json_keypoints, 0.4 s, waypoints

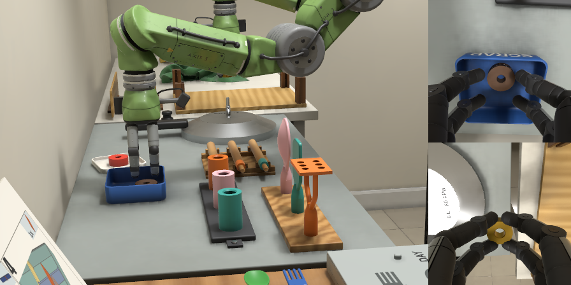R 453 -180 930, 0 0 -100, 34 -94 0, 3, tips 19 -9 146, 18 10 145, -18 10 146, -18 -10 145. L 462 432 852, 0 0 -100, -35 93 0, 35, tips 18 26 146, 18 -26 146, -18 -26 147, -18 25 147. Base. Camera -9 1637 1236, 26 -93 -26, -97 -26 -4
{"right": {"points": [452.6, -180.1, 1050.2, 448.9, -169.6, 930.2, 456.6, -191.1, 930.3], "thumb": [18.7, -8.9, 145.7], "index": [18.4, 10.0, 145.2], "middle": [-18.4, 9.8, 145.6], "ring": [-18.4, -9.7, 145.1]}, "left": {"points": [462.1, 431.8, 972.3, 452.5, 458.2, 852.4, 472.1, 406.3, 852.3], "thumb": [18.1, 25.9, 146.4], "index": [18.4, -25.5, 146.5], "middle": [-18.4, -25.5, 146.8], "ring": [-18.4, 25.3, 146.6]}, "base": [0.0, 0.0, 0.000]}

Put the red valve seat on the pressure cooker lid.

{"right": {"points": [452.5, -180.5, 1050.5, 449.3, -171.1, 930.5, 456.0, -190.0, 930.5], "thumb": [17.1, -0.8, 141.8], "index": [22.4, -1.0, 140.2], "middle": [-14.4, -1.2, 140.6], "ring": [-14.4, 0.3, 141.0]}, "left": {"points": [502.3, 381.9, 999.4, 494.8, 412.3, 879.4, 508.4, 351.6, 879.4], "thumb": [18.1, 29.1, 146.3], "index": [18.4, -29.1, 146.4], "middle": [-18.4, -29.2, 146.7], "ring": [-18.4, 28.6, 146.6]}}
